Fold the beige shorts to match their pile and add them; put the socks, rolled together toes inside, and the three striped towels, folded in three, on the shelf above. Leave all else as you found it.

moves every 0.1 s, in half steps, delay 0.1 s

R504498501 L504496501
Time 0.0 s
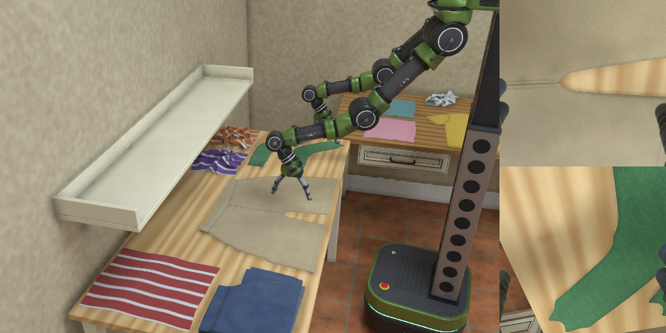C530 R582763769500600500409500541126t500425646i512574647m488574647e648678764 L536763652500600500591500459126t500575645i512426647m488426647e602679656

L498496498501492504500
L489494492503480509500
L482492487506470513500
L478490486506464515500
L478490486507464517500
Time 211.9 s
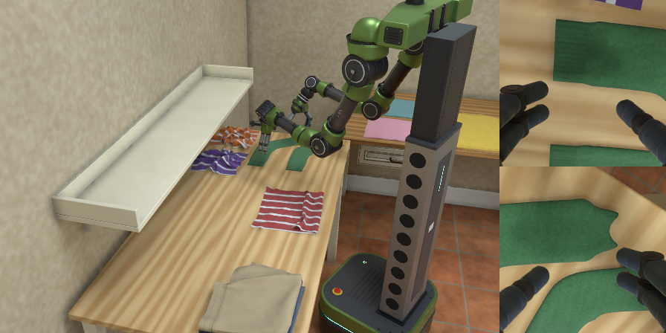C530 R558766807500600500595500531060t500461645i512538647m488538646e640718755 L513766756490599503527500596060t500539645i512462646m488462647e572719673

R502500498
L502498498
hold
hold
R497510504 L489510504499500496500
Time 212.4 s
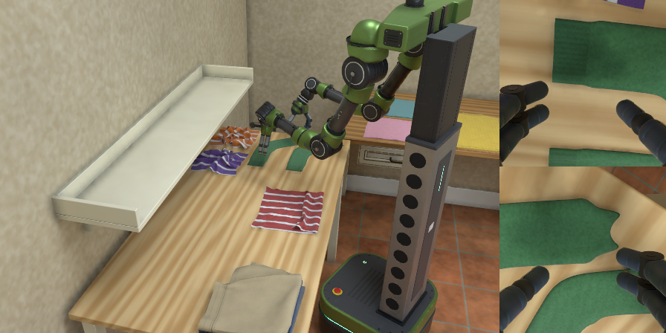C530 R558768807500600500595500531060t500461645i512538647m488538646e640719755 L513767756490599503527500596060t500539645i512462646m488462647e572720673

R493522505500502498500 L478522509497500493500
R491530509 L470530514495502491500
R491530509 L470532514493502491500
R493530509502502498500 L470530514494502489500
R493530509 L472530512495500491500
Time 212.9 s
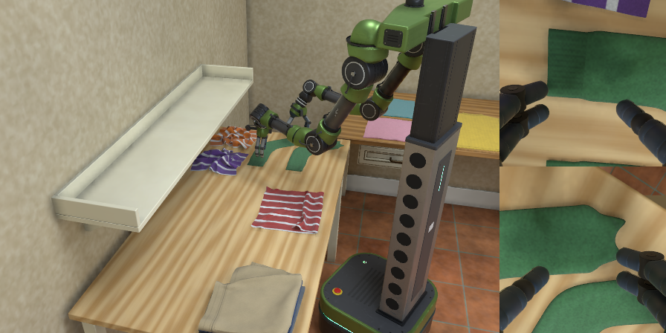C530 R556773809501600500595499530060t500461645i512538647m488538646e638718757 L508773759496600500528502596060t500539645i512462646m488462647e564715680

R493530505 L481528507497500493500
R495528503 L489528504
R498528500500500500500 L496526501
R498524500 L498526500
R500516498 L498516498
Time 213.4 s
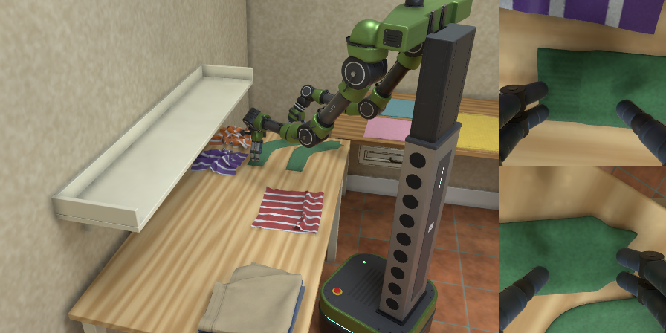C530 R555779810502600501596498529060t500461645i512538647m488538646e636717758 L504779760500600497528502596060t500539645i512462646m488462647e560711683

R500508498
L500500498
hold
hold
hold
R502500498 L502502498
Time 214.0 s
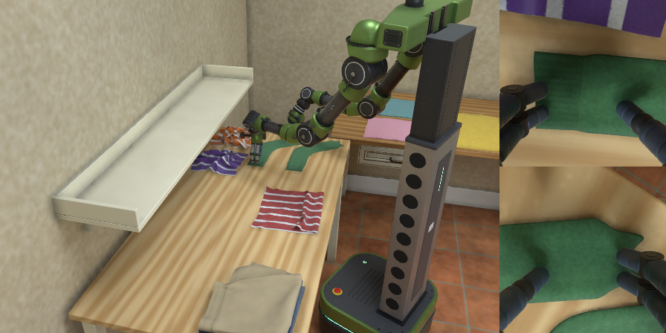C530 R555782810502600501596498529060t500461645i512538647m488538646e636717758 L504782760500600498528502596060t500539645i512462646m488462647e559711684

R502502498 L502504498
R502506498 L502506498
R500506500 L502506498
R500506500 L502506498
R500506500 L500506498
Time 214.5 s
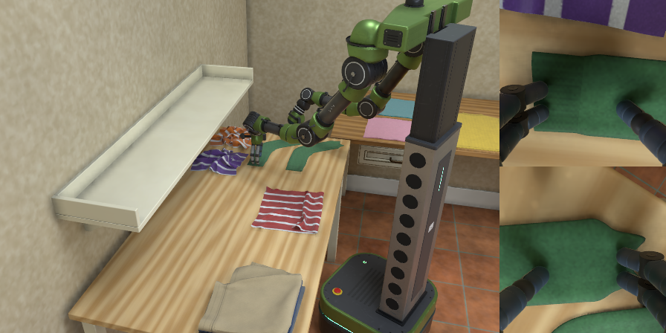C530 R555783810502600501596498529060t500461645i512538647m488538646e636716758 L504783760500600498528502596060t500539645i512462646m488462647e559711684

R502506498 L500506498
R502506498 L502508498t500498500i500503500m500502500
R500506498t500506500i500496500m500496500 L502508500t500494500i500504500m500504500
R498506498t500512498i500491499m500491499 L502506502t500488498i500509499m500510498
R496506497t500521495i500484497m500484497 L502506502t500479496i500516498m500516497
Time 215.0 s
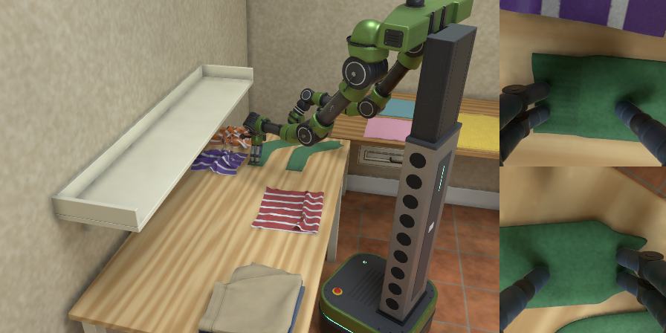C530 R555784810501600501596499529056t500463645i512536647m488536646e636716759 L504784760500600498528502596055t500536645i512464646m488464647e559710684

R496506497t500526492i500479495m500480495 L504506503t500475493i500520496m500520496
Rt500520495m500484497 L504504503t500481495i500517497m500516497
R496500497t500508499i500491499m500491499 L506504503t500491497i500510498
R496500497t500499503i500498502m500498502 L506502503t500501502i500501501m500501501
R496500497t500497503 L504502503t500510505i500494503m500493503
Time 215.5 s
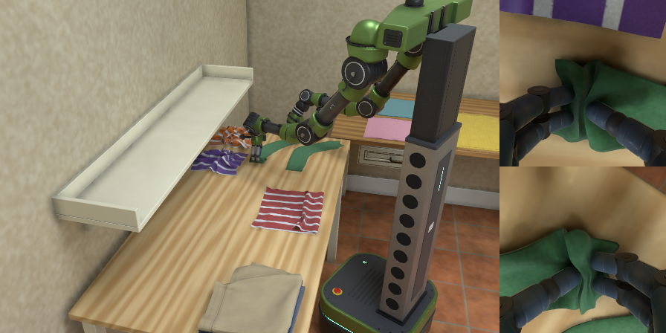C530 R553785810502600500596498529010t500488640i512515642m488515643e635716759 L504785762500600498528502596009t500511639i512485643m488486643e559710685

R496502497t500495503i500503502m500503502 L504502503t500514506i500490504m500489504
R496504497t500493503i500505502m500505502 L503502505t500511504i500492503m500492503
R494506497t500490503i500507502m500507502 L503506505t500509504i500494503m500494503
Rt500494503i500504502m500504502 L503508505t500503502i500499501m500500501
R497508495 L504508503t500497500i500503500m500503500
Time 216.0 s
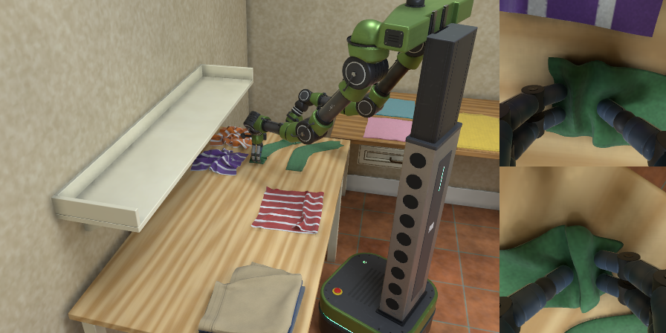C530 R552784809501600501596498529020t500482643i512519645m488519645e634715759 L504784763499600498528502596027t500522645i512478646m488477646e558709686

R497508495t500501500i500498500m500498500 L504508503t500489496i500510497m500510497
R497508495t500508497i500492498m500492498 L503506505t500481493i500517495m500516495
R497506495t500516493i500485495m500485495 L503504505t500480491i500517494m500517494
R497504495t500518492i500484494m500484494 L503502505t500485493i500514495m500514495
R497502495t500514494i500487496m500487496 L504502503t500489496i500511497m500511497
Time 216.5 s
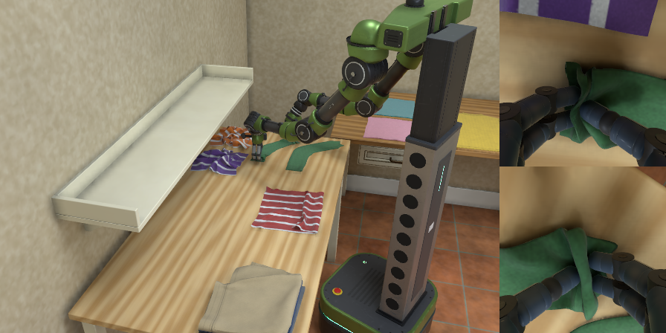C530 R551785809502600501596498529000t500494639i512509642m488510642e633715759 L505785764500600498528502596000t500506639i512491643m488491643e558709687

R497500495t500511496i500490497m500490497 L504502503t500489496
R497502495i500490497m500490497 L504502503t500488495i500512496m500511496
R496504497t500512495i500489496m500489496 L503504505t500487494i500513495m500512495
R496504497 L503506505m500513495
R494504497t500513494i500488496m500488496 L503506505
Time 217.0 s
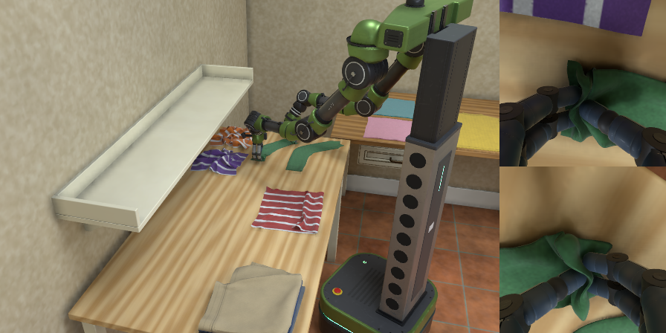C530 R550785809502600501596498529000t500495640i512508643m488509643e632714759 L505784765499600498528502596000t500506641i512491644m488491644e558708688

R494506497 L503506505t500486493i500514495
hold
R500506498t500514493i500487495m500487495
Li500514494m500514494
L502504498
R500506498
Rm500487494
hold
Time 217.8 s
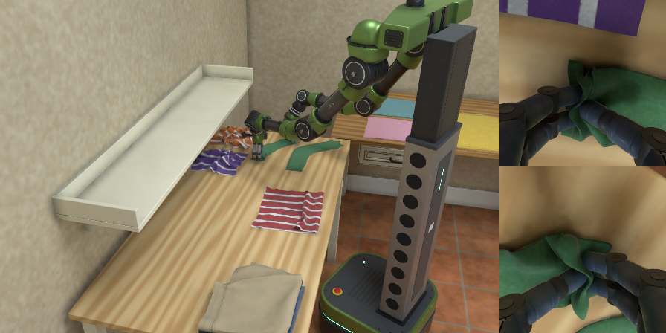C530 R549784808502600501596498529000t500495641i512508644m488508644e632714760 L505784766499600498528502596000t500506641i512491644m488492644e558708688

hold
R507492497 L506494499
R509480497 L509482497502500500500
R510470498500500502500i500486494 L513470496
R511462496t500515492 L513462494504500499500t500485492
R513462494500500502500m500487494 L513462494i500514494
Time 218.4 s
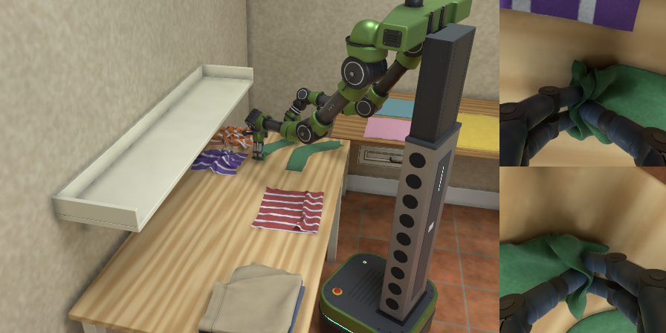C530 R550781808501600501596499529000t500495641i512508644m488508644e633715759 L506781766499600499528502596000t500506641i512492644m488492644e559710687

R513464494500500502500 L513464494
R521468493 L522468491
R534472491m500486494 L532472489
R544476489 L543476486
R547476487 L547476485
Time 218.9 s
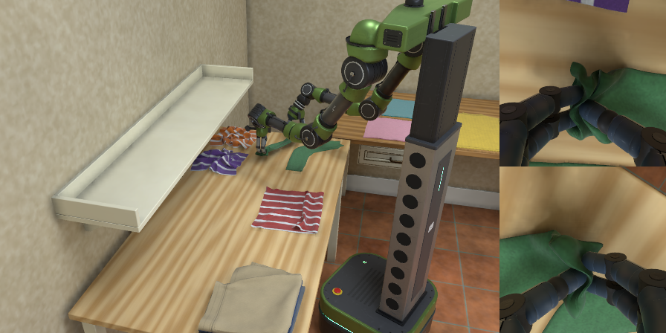C530 R555774807500600501596500529000t500495641i512508644m488508644e637718756 L511774764500600500528500596000t500506641i512492644m488492644e563713683

R547476485 L547476485
R547478485 L547478485
R549486483 L551486486
R555494482 L555494482
R560500481 L560500481
